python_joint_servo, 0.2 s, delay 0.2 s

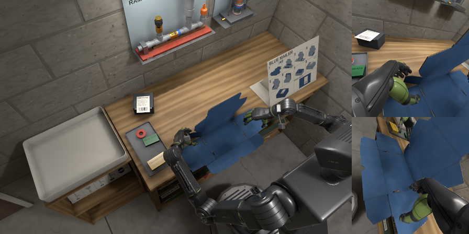R joints 21 47 -31 126 52 -74 5, 395 -160 857, 0 -1 -100, 71 70 -1, 80, tips 15 0 125, 21 95 127, 4 95 125, -12 95 122, -28 94 107. L joints 20 21 4 94 65 -81 16, 506 184 877, -16 -75 -64, -99 14 9, 67, tips 15 -6 124, 21 -88 125, 4 -89 125, -12 -87 121, -27 -90 109. Torso joints 407. Base. Camera 98 551 1990, 43 -28 -86, -53 -85 0
right.servo_j([0.375, 0.823, -0.545, 2.205, 0.902, -1.285, 0.092])
right.gripper.move(0.080)
right.move_thumb(0.015, 0.000, 0.125)
right.move_index(0.021, 0.095, 0.127)
right.move_middle(0.004, 0.095, 0.125)
right.move_ring(-0.012, 0.095, 0.122)
right.move_little(-0.028, 0.094, 0.107)
left.servo_j([0.352, 0.368, 0.069, 1.632, 1.139, -1.414, 0.279])
left.gripper.move(0.067)
left.move_thumb(0.015, -0.006, 0.124)
left.move_index(0.021, -0.088, 0.125)
left.move_middle(0.004, -0.089, 0.125)
left.move_ring(-0.012, -0.087, 0.121)
left.move_little(-0.027, -0.090, 0.109)
torso.move(0.407)
base.move(0.000, 0.000, 0.000)

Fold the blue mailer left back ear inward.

right.servo_j([0.560, 0.671, -0.681, 2.023, 1.048, -1.319, -0.205])
right.gripper.move(0.071)
right.move_thumb(0.015, 0.009, 0.126)
right.move_middle(0.004, 0.090, 0.125)
right.move_ring(-0.012, 0.090, 0.122)
right.move_little(-0.028, 0.093, 0.109)
left.servo_j([0.303, 0.344, 0.070, 1.741, 0.958, -1.375, 0.433])
left.gripper.move(0.048)
left.move_thumb(0.015, -0.013, 0.124)
left.move_index(0.021, -0.080, 0.125)
left.move_middle(0.004, -0.077, 0.125)
left.move_ring(-0.012, -0.079, 0.121)
left.move_little(-0.028, -0.079, 0.109)
